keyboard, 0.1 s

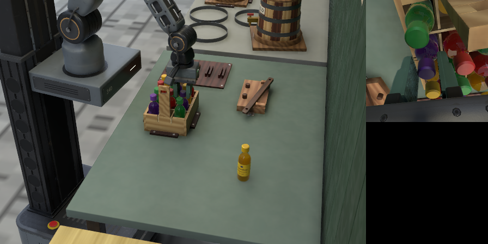R -6 871 1457, 0 100 0, -97 0 24, 28. Base. Camera 993, 0 56 83, 100 1 0

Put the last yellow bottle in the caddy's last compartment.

> d1 r11 s1
